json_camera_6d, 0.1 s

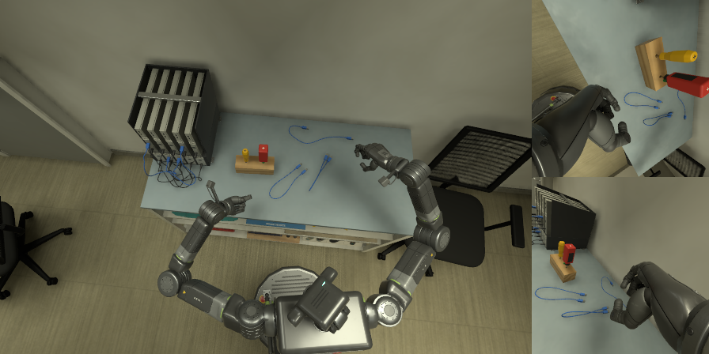R 353 -64 1087, -33 19 93, -42 -91 4, 12, tips 17 28 106, 17 66 108, 6 43 74, -10 41 66, -21 39 59. L -66 84 1200, 89 -22 40, 38 -13 -92, 12, tips 18 -28 106, 18 -66 108, 6 -44 74, -10 -40 66, -21 -39 59. Base. Camera 1354, 1 -36 -93
{"right": {"position": [0.353, -0.064, 1.087], "rotation": [-0.847, 0.378, -0.374, -0.421, -0.906, 0.036], "gripper": 0.012, "thumb": [0.017, 0.028, 0.106], "index": [0.017, 0.066, 0.108], "middle": [0.006, 0.043, 0.074], "ring": [-0.010, 0.041, 0.066], "little": [-0.021, 0.039, 0.059]}, "left": {"position": [-0.066, 0.084, 1.200], "rotation": [-0.258, -0.966, 0.032, 0.379, -0.132, -0.916], "gripper": 0.012, "thumb": [0.018, -0.028, 0.106], "index": [0.018, -0.066, 0.108], "middle": [0.006, -0.044, 0.074], "ring": [-0.010, -0.040, 0.066], "little": [-0.021, -0.039, 0.059]}, "base": [0.000, 0.000, 0.000]}

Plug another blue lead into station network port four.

{"right": {"position": [0.354, -0.064, 1.088], "rotation": [-0.847, 0.378, -0.374, -0.421, -0.906, 0.036], "gripper": 0.012, "thumb": [0.017, 0.028, 0.106], "index": [0.017, 0.066, 0.108], "middle": [0.006, 0.044, 0.074], "ring": [-0.010, 0.041, 0.065], "little": [-0.021, 0.039, 0.059]}, "left": {"position": [-0.065, 0.083, 1.201], "rotation": [-0.258, -0.966, 0.033, 0.379, -0.132, -0.916], "gripper": 0.013, "thumb": [0.017, -0.028, 0.106], "index": [0.017, -0.067, 0.108], "middle": [0.006, -0.044, 0.074], "ring": [-0.010, -0.041, 0.066], "little": [-0.021, -0.040, 0.059]}, "base": [0.000, -0.053, 0.019]}
